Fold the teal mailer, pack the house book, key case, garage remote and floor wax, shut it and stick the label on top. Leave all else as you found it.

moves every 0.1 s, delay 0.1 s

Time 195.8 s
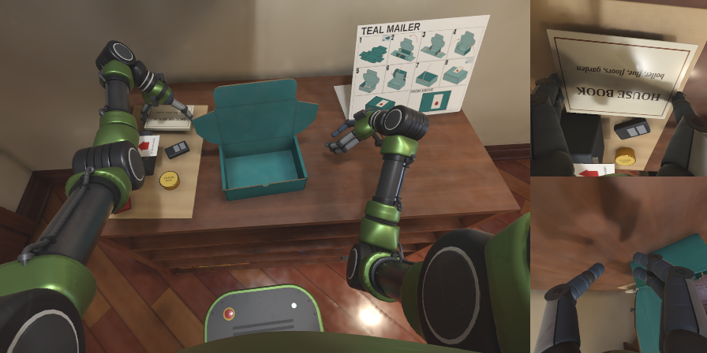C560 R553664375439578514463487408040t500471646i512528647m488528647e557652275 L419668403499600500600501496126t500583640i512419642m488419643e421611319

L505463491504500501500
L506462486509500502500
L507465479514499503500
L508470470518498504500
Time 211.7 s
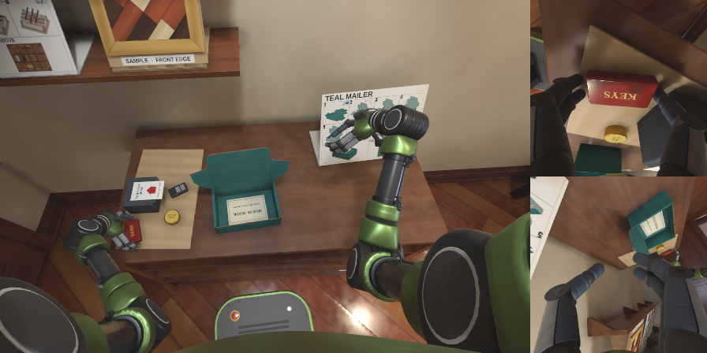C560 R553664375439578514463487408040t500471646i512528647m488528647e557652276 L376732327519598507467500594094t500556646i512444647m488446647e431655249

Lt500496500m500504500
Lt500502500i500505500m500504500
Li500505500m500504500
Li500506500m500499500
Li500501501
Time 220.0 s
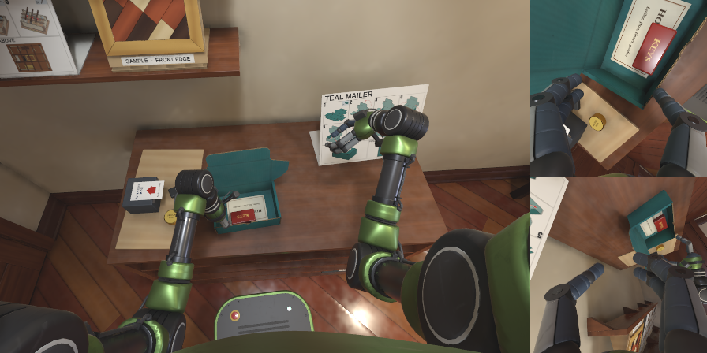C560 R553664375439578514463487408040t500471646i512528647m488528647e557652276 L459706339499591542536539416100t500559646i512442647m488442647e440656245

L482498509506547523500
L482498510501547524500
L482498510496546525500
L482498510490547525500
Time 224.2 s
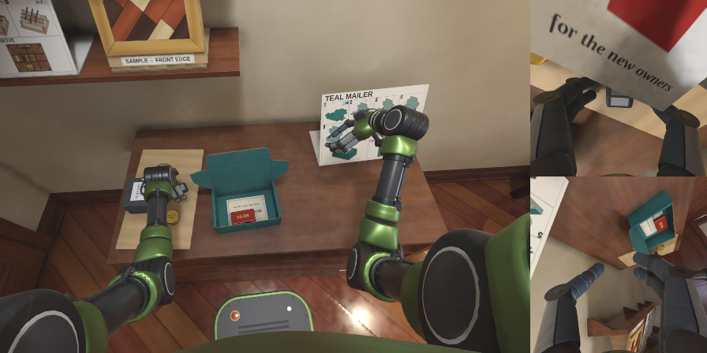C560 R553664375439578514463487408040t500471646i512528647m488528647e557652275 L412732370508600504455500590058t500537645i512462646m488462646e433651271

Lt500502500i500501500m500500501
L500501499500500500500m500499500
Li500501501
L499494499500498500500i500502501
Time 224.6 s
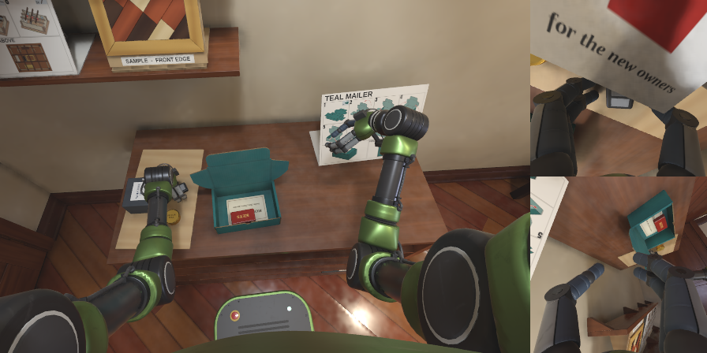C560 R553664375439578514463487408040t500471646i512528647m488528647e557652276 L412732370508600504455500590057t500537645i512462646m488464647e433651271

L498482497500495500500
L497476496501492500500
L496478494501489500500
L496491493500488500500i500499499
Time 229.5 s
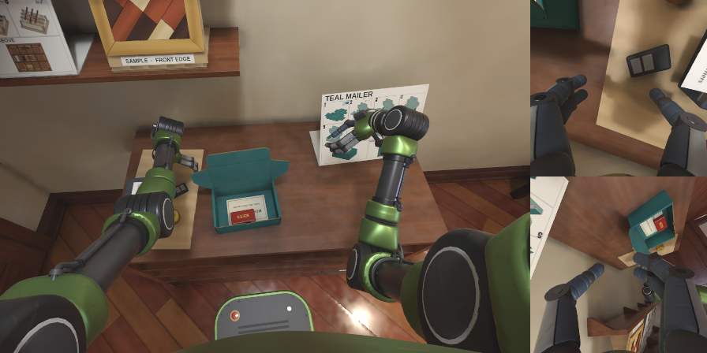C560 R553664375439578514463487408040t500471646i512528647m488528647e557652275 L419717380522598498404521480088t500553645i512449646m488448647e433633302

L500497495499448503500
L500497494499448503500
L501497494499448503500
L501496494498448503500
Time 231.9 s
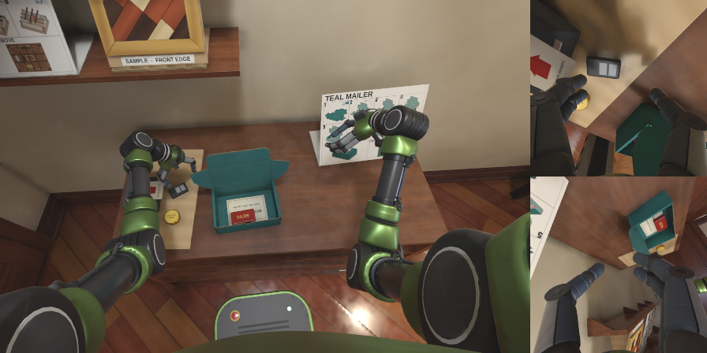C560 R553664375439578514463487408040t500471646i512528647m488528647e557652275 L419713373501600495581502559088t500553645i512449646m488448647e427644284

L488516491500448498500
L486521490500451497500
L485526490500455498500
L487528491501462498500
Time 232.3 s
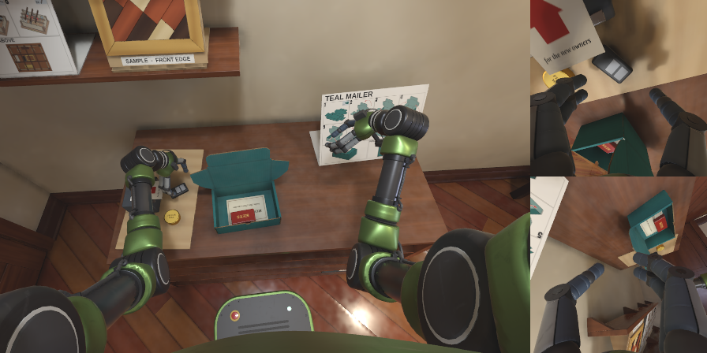C560 R553664375439578514463487408040t500471646i512528647m488528647e557652275 L415718371507600497534501594088t500553645i512449646m488448647e429649275

L490530493501472499500
L493530494501482500500
L496528497
L499522498500496501500
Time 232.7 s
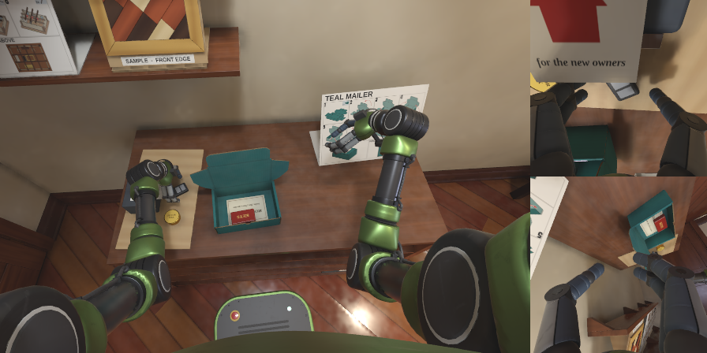C560 R553664375439578514463487408040t500471646i512528647m488528647e557652275 L412728369509600500503500600088t500553645i512448646m488448647e430650271

L500513499
hold
hold
hold
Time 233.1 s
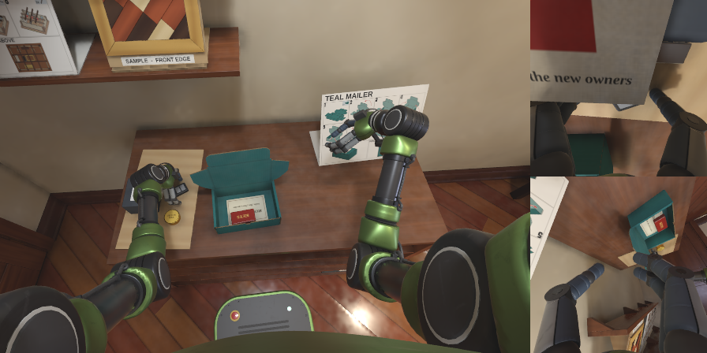C560 R553664375439578514463487408040t500471646i512528647m488528647e557652275 L412733369508600500501500600088t500553645i512448646m488448647e430650273

hold
L500501499500497498500t500491500i500509500m500509500
L500501500501493497500t500487500i500513500m500512500
L500500501501490496500t500494500i500507500m500506500
L501500501501489496500t500494500i500509501m500504500
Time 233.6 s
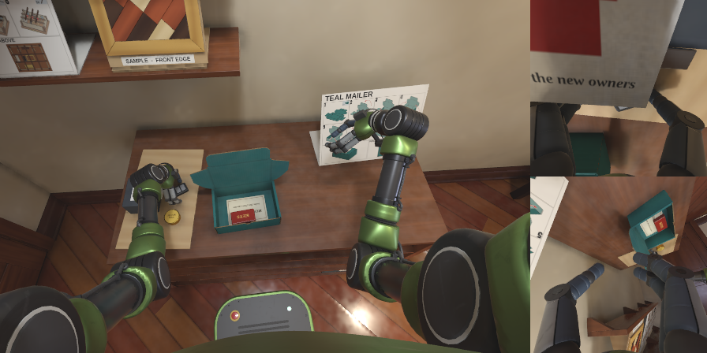C560 R553664375439578514463487408040t500471646i512528647m488528647e557652276 L412733369510600500497501600073t500544645i512451646m488457647e430650273

L501501501501489496500t500487499i500515500m500510499
L501501501501489496500t500478496i500521498m500516498
L501501500502492497500t500478496i500524498m500518498
L501501500t500509501i500504501m500496501
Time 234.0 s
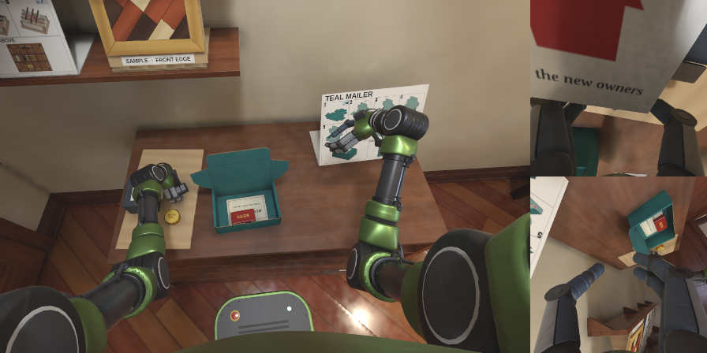C560 R553664375439578514463487408040t500471646i512528647m488528647e557652276 L412733370514599501484501599045t500528643i512462645m488468645e430650273

Lt500517503i500496502m500490502
Lt500518502m500489501
Lt500506501i500495502m500495500
Lt500499500m500499500
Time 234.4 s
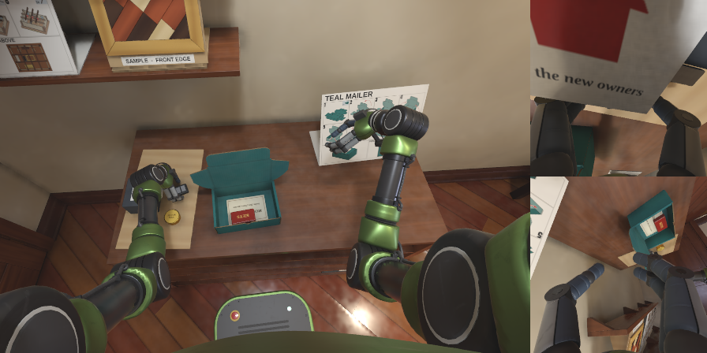C560 R553664375439578514463487408040t500471646i512528647m488528647e557652276 L412732370515599503482500598064t500543646i512464646m488460647e430650272

L502502498500500499500t500495500i500504501m500505500
Lt500495500i500505500
Lt500495500i500500501m500505500
Lt500495500i500499500m500505500
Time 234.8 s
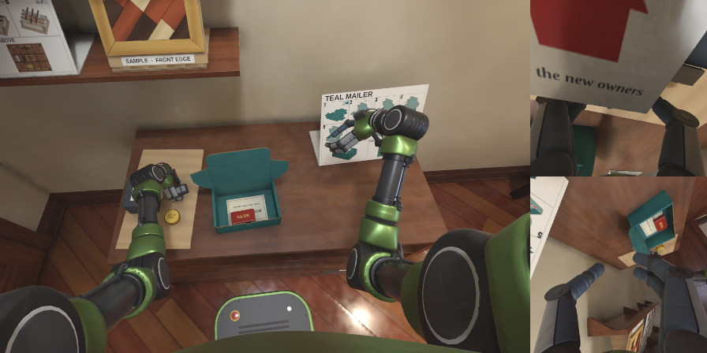C560 R553664375439578514463487408040t500471646i512528647m488528647e557652276 L412732370515599502482500598055t500537646i512465646m488465647e430650273

Lt500495500m500505500
Lt500495500m500505500
Lt500495500m500505500
Lt500495500m500505500
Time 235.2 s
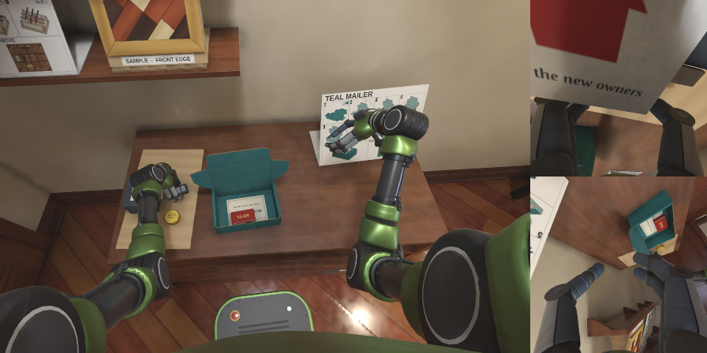C560 R553664375439578514463487408040t500471646i512528647m488528647e557652276 L412732370515599502482500598048t500532646i512464646m488470647e430650273

Lt500495500m500506500
Lt500495500m500506500
Lt500499500i500501501m500501500
Lt500491497i500507500m500507498
Lt500483494i500513498m500513495
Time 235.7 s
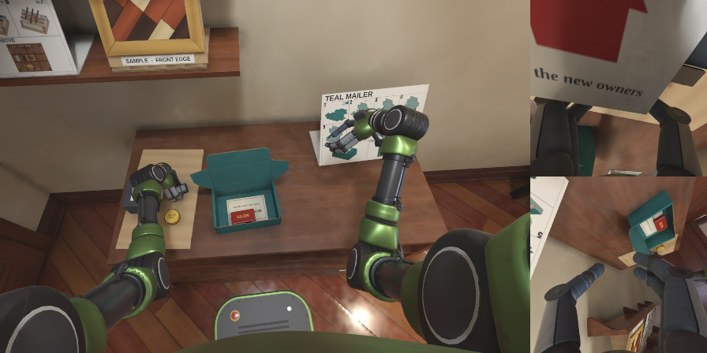C560 R553664375439578514463487408040t500471646i512528647m488528647e557652276 L412732370515599502482500598042t500528646i512464646m488473647e430650273

Lt500479492i500518497m500518494
L502496499m500520494
L503487500501501500500m500521494
L506476500501503500500
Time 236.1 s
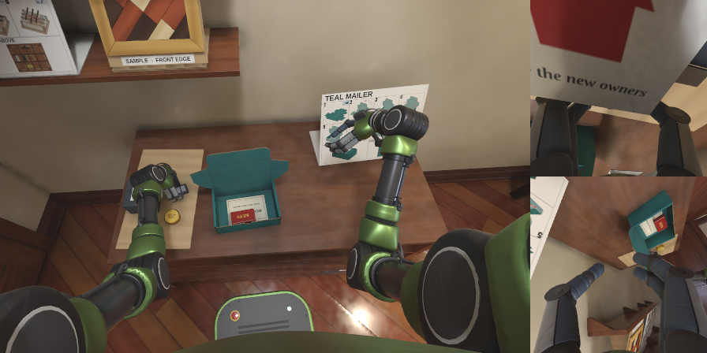C560 R553664375439578514463487408040t500471646i512528647m488528647e557652276 L412732370515599502482501598038t500524644i512467646m488472647e430650273

L509467500500505500500
L509469500
L506479500500503500500
hold
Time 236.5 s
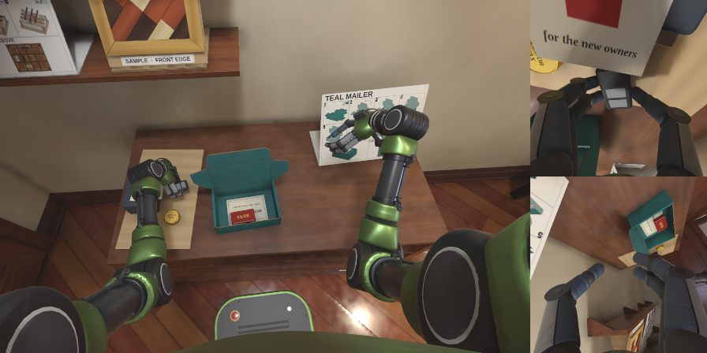C560 R553664375439578514463487408040t500471646i512528647m488528647e557652275 L414724370515599502486500599038t500525644i512467646m488473647e431651270

hold
hold
hold
hold
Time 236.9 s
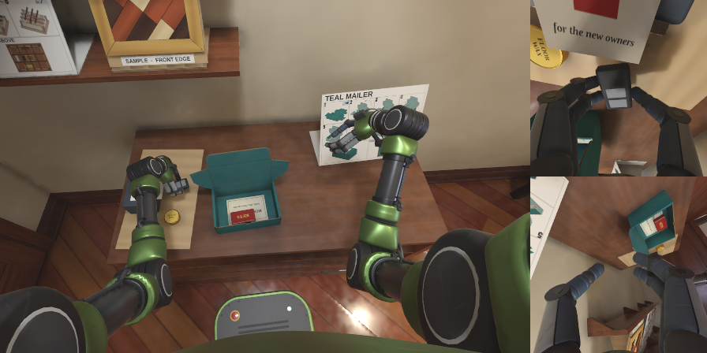C560 R553664375439578514463487408040t500471646i512528647m488528647e557652275 L415722370515599502487500599038t500525644i512467646m488473647e432651269

hold
L500499498
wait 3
L504483495501502500500
L508468491503505500500
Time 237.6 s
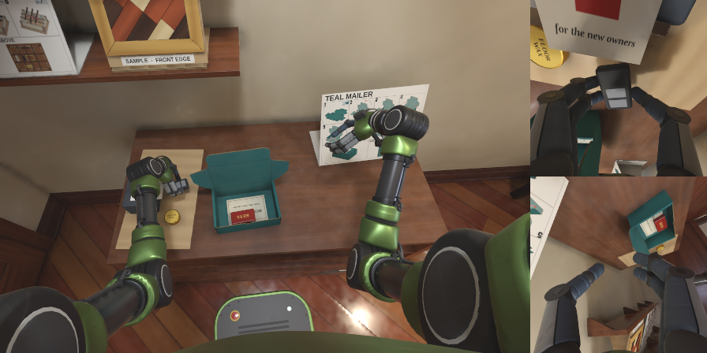C560 R553664375439578514463487408040t500471646i512528647m488528647e557652275 L415722370515599502487500599038t500525644i512467646m488473647e432651269

L511462486506513500500
L511468482509521500500
L510480478514531500500
L508489476517539498500
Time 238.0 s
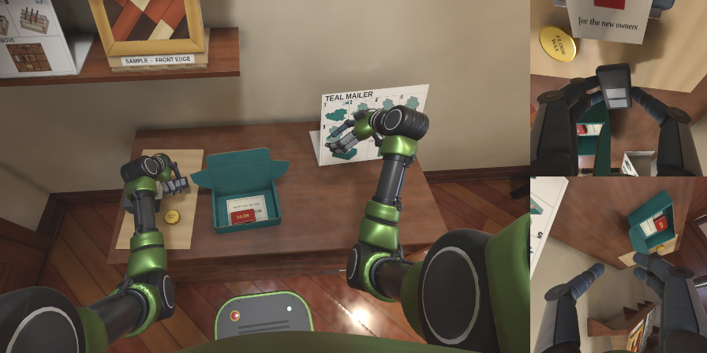C560 R553664375439578514463487408040t500471646i512528647m488528647e557652275 L418712366515599505499495600038t500525644i512467646m488473647e433653262

L508496474519544495500
L507498475520547493500
L507499476518548491500
L508500479515548490500
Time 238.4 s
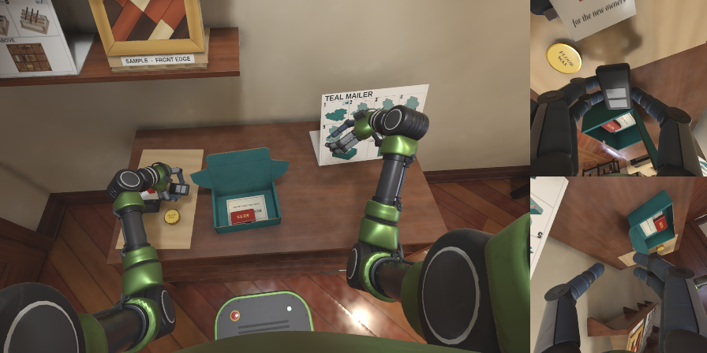C560 R553664375439578514463487408040t500471646i512528647m488528647e557652276 L421709359524596515543475587038t500525644i512467646m488473647e433654255

L509499483510549491500
L510499486506550495500t500482495
L512498490506551503500
L513498491509552511500
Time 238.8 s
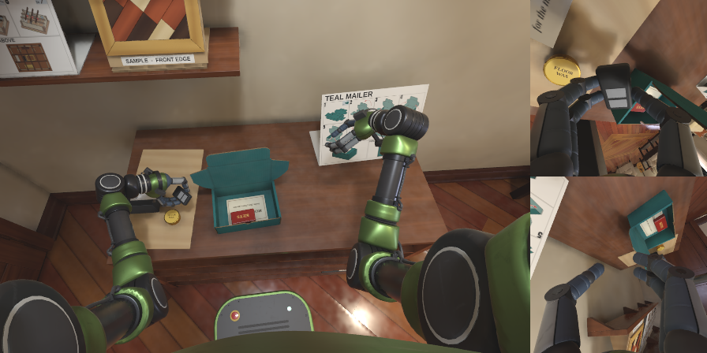C560 R553664375439578514463487408040t500471646i512528647m488528647e557652276 L424709352541591511578459548038t500525644i512467646m488473647e428653263

L515498492516552519500
L516498491522551525500
L517498491528549529500
L518499490531547531500t500483495i500512498m500517495
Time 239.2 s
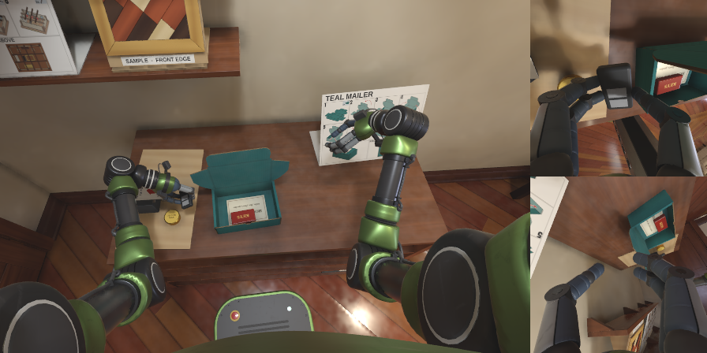C560 R553664375439578514463487408040t500471646i512528647m488528647e557652275 L428709349528596505596473490038t500526645i512468646m488474647e428651268

L517499491529546531500t500487496i500509498m500514496
L516499491525545530500t500486496i500510498m500515496
L515499492519545528500t500487497i500509498m500514496
L515499492514544527500t500485495i500511497m500516495
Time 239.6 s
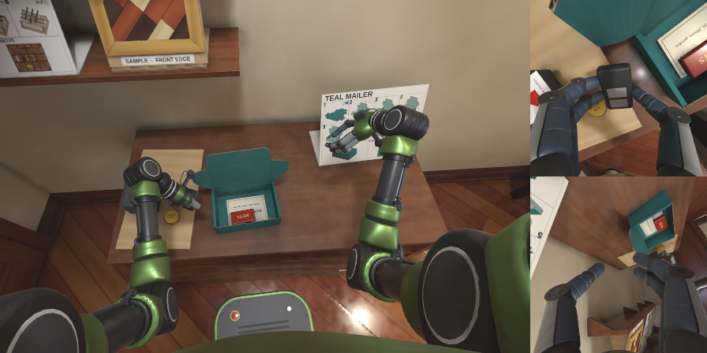C560 R553664375439578514463487408040t500471646i512528647m488528647e557652276 L433709347503595530578516439038t500526645i512468646m488473647e436654257

L515499493509543526500t500487496i500509498m500514496
L515499493507542525500
L515500492504543524500t500486496i500510498m500515496
L514500492501544523500t500483495i500512498m500516495
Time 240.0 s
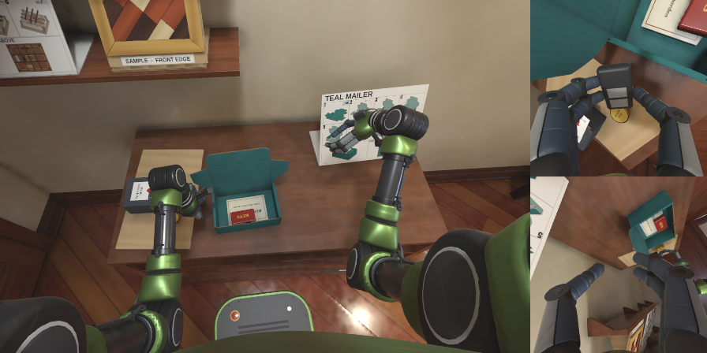C560 R553664375439578514463487408040t500471646i512528647m488528647e557652276 L438709345495589545531544416038t500526645i512468646m488474647e439655249

L514499492497545523500t500481494i500513497m500518494
L513499494494545522500t500480493i500514497m500519494
L514499494490546521500
L514499495487547519500
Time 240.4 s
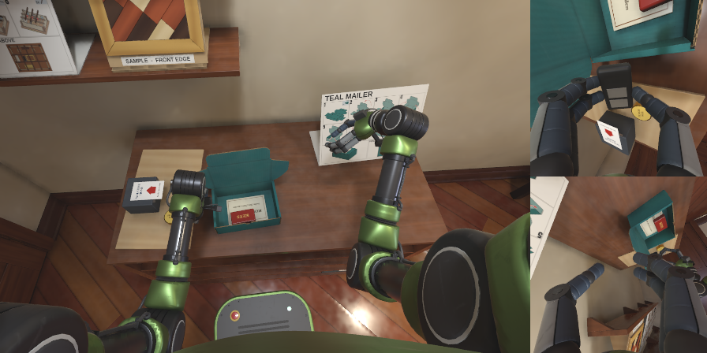C560 R553664375439578514463487408040t500471646i512528647m488528647e557652276 L442709343495588547474544414038t500526645i512468646m488474646e440656246

L517498497483549517500
L520498501480549516500
L529497507480549514500
L537497515481548512500
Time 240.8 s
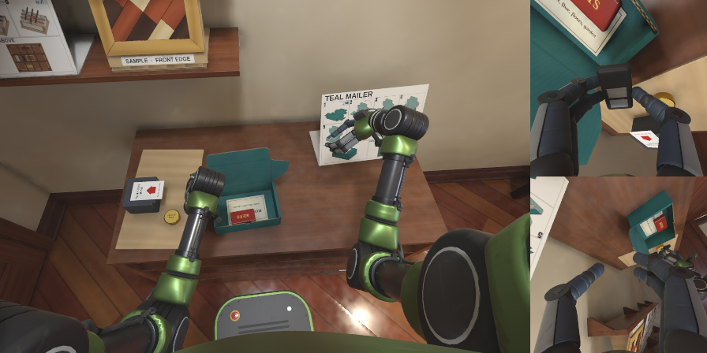C560 R553664375439578514463487408040t500471646i512528647m488528647e557652276 L448709342499594533425521438038t500526645i512468646m488474646e441655250

L546498521486545510500
L549501525490541508500
L544509524495534505500t500483495i500512498m500517495
L535519521499526502500t500486496i500510498m500515496
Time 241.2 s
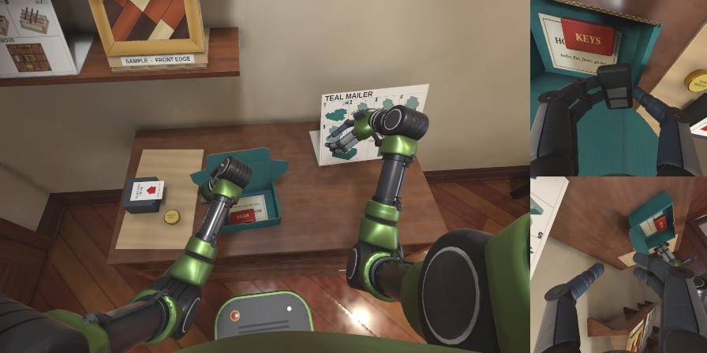C560 R553664375439578514463487408040t500471646i512528647m488528647e557652275 L461709347498599516402501482038t500526645i512468646m488474646e447653261

L521531515501517500500t500484495i500512497m500516495
L511539510501509499500t500482494i500513497m500518494
L503541506t500480494i500514497m500519494
L500538504
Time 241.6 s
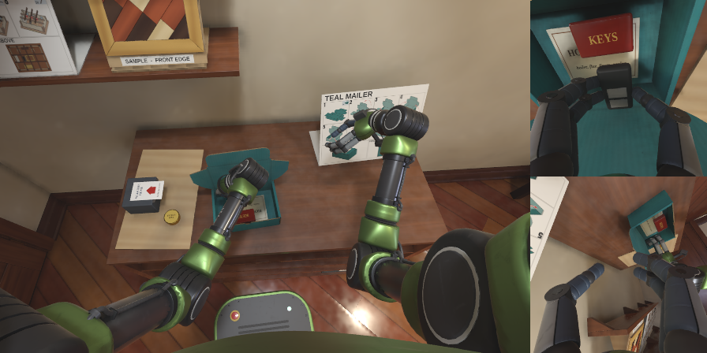C560 R553664375439578514463487408040t500471646i512528647m488528647e557652275 L471717353500599515400499507038t500526645i512468646m488474646e451651266

L499531502
L499525500
L499515500
L499507499
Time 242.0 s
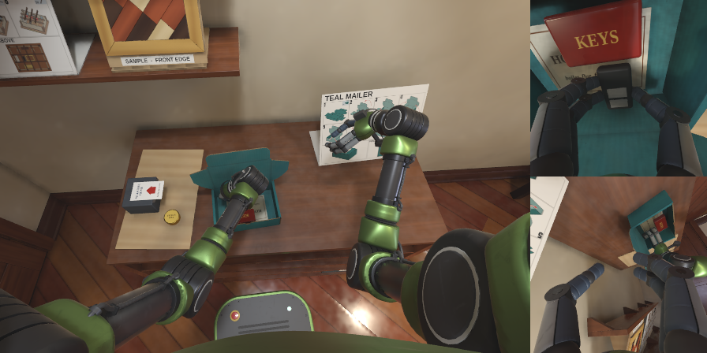C560 R553664375439578514463487408040t500471646i512528647m488528647e557652275 L471729355500599515400499507038t500526645i512468646m488474646e453650270

Lt500487496i500509498m500514496
hold
hold
Lt500490498i500507499m500510498
Lt500496499i500502499m500504499
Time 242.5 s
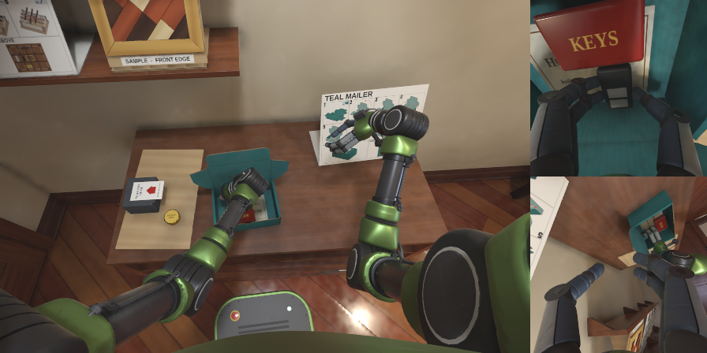C560 R553664375439578514463487408040t500471646i512528647m488528647e557652275 L471731355501599515400500507038t500526645i512468646m488474646e453650270

Lt500501500i500499500m500499500
Lt500502500i500498500m500498500
Lt500503500i500497500m500497500
Lt500504500i500496500m500496500
Lt500509500i500492501m500492500
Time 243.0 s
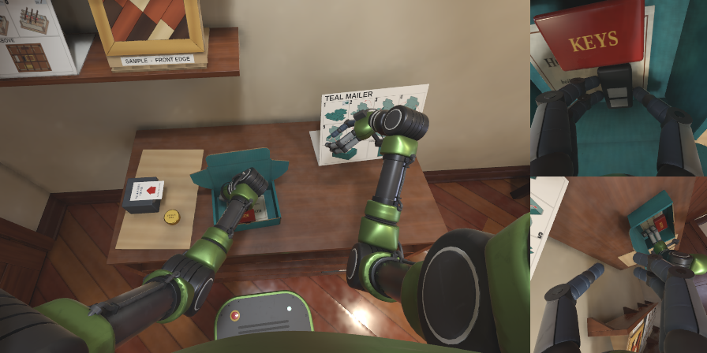C560 R553664375439578514463487408040t500471646i512528647m488528647e557652275 L471731355501599515400500507044t500530645i512466646m488471647e453650270

Li500495501m500493500
Li500498501
hold
L499498499
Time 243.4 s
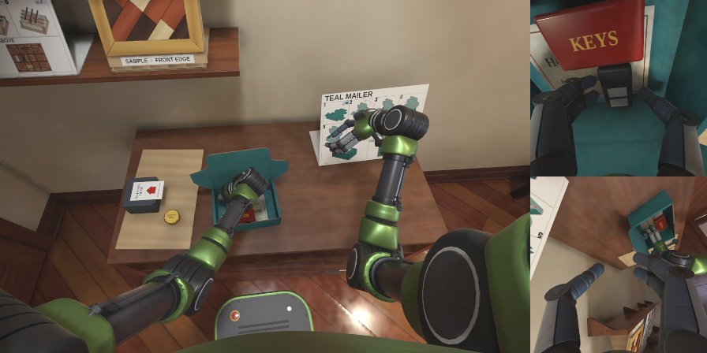C560 R553664375439578514463487408040t500471646i512528647m488528647e557652275 L471731355501599515400500507058t500537645i512461646m488464647e453650270

L499485499
L499470499
L498455499i500502500
L496449498
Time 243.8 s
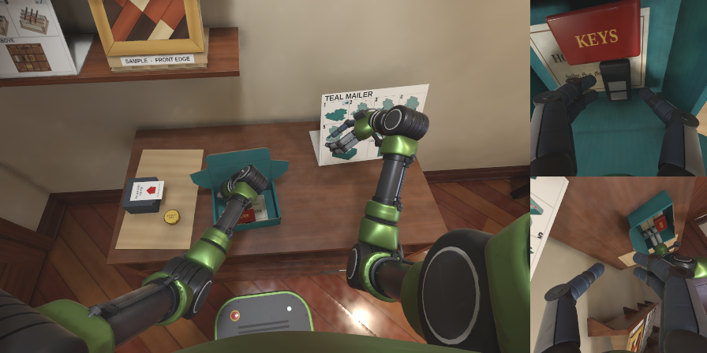C560 R553664375439578514463487408040t500471646i512528647m488528647e557652275 L471725355501599515400500507058t500538645i512461647m488464647e452650269

L488453496499499500500
L478463494498498500500
L464479491497496500500
L451493487496495500500
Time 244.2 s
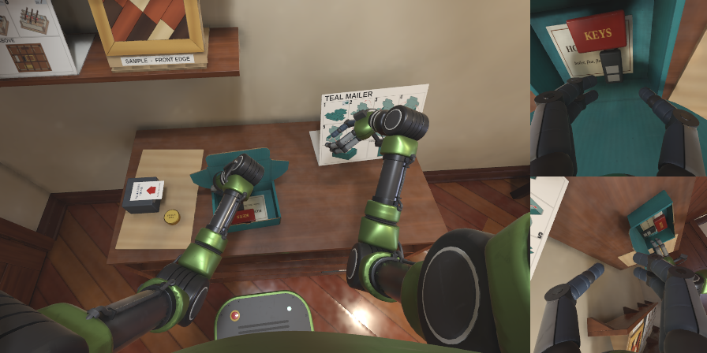C560 R553664375439578514463487408040t500471646i512528647m488528647e557652276 L467711354501599514400500506058t500538645i512463647m488464647e450652266

L442503484495494500500
L436507482495493500500
L434506482495492500500
L432505481495491500500
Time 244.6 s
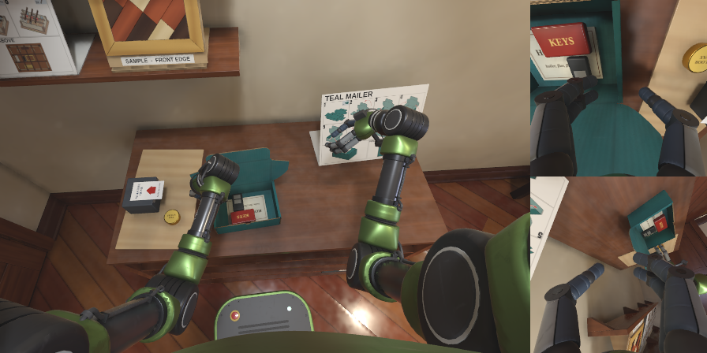C560 R553664375439578514463487408040t500471646i512528647m488528647e557652275 L445711349500600508400500498058t500538645i512463647m488464647e444654260

L432505482496492500500
L432507482495493500500
L432509484495494501500
L436509486496496501500
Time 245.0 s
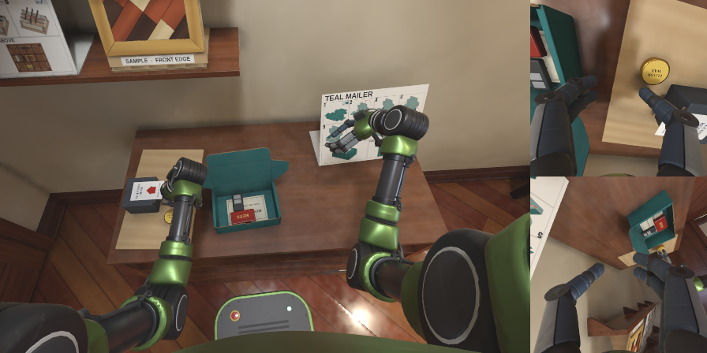C560 R553664375439578514463487408040t500471646i512528647m488528647e557652276 L425713344501600503400501490058t500538645i512463647m488464647e440654258

L454507489497497501500
hold
hold
L498499499
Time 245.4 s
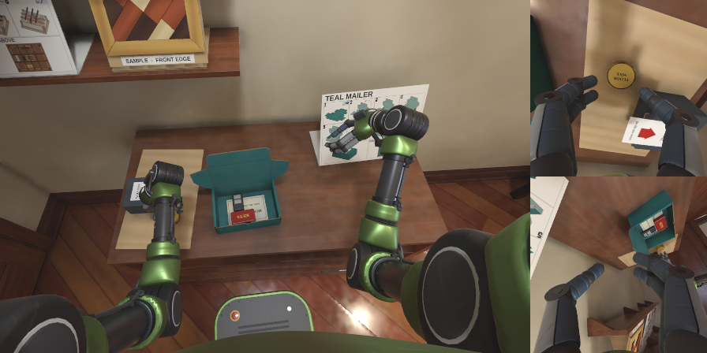C560 R553664375439578514463487408040t500471646i512528647m488528647e557652275 L411716341500600500401500487058t500538645i512463647m488464647e438654258

hold
hold
L499511500t500508500i500492500m500491500
L499523500
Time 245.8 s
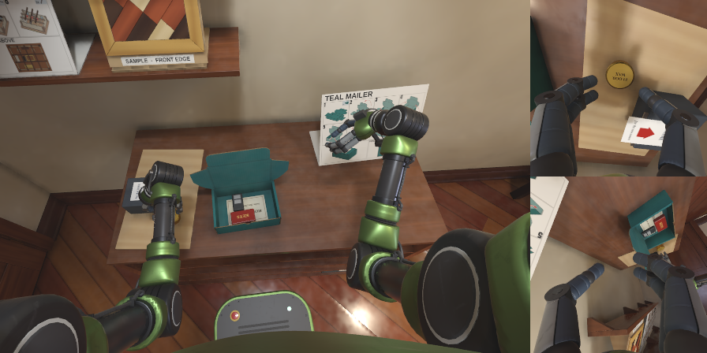C560 R553664375439578514463487408040t500471646i512528647m488528647e557652276 L411716341500600500401500487061t500539645i512462647m488462647e437654258

L499531500m500493500
L498531500
L499527500
L499524499
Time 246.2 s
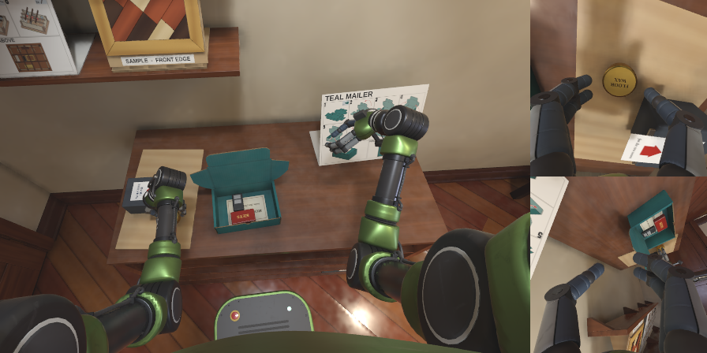C560 R553664375439578514463487408040t500471646i512528647m488528647e557652275 L410725342500600499401500487073t500545645i512455647m488455647e437654259

L500521499
L500518499
L500511499
L500505499
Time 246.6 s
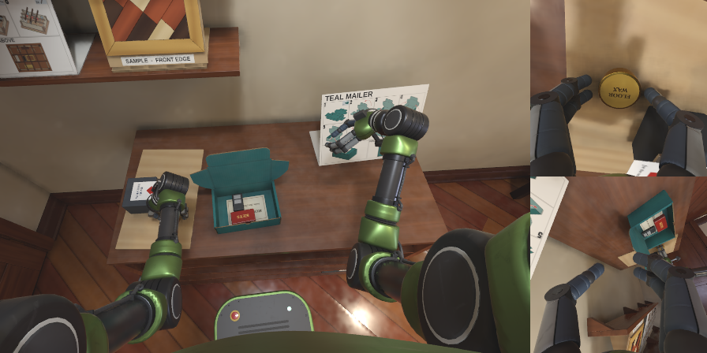C560 R553664375439578514463487408040t500471646i512528647m488528647e557652275 L410732342500600500401499487073t500546645i512455647m488455647e437654261

hold
hold
Lt500495500i500505500m500505500
L500501499500500500500
Lt500495500i500505500
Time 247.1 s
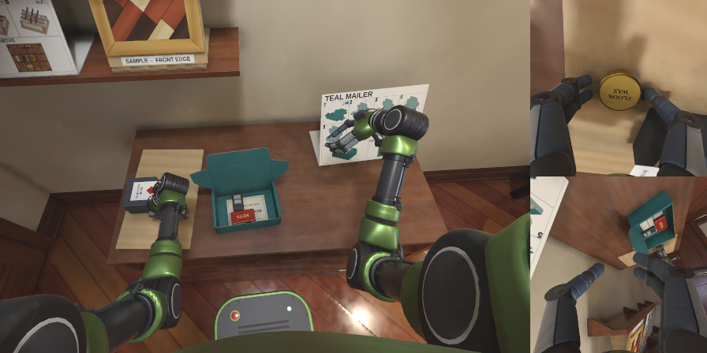C560 R553664375439578514463487408040t500471646i512528647m488528647e557652276 L410733342500600500401500487070t500543645i512456647m488456647e437654261

Lt500495500i500505500m500505500
Lt500495500i500505500m500505500
Lt500499500i500501500m500501500
Lt500492499i500507500m500507500
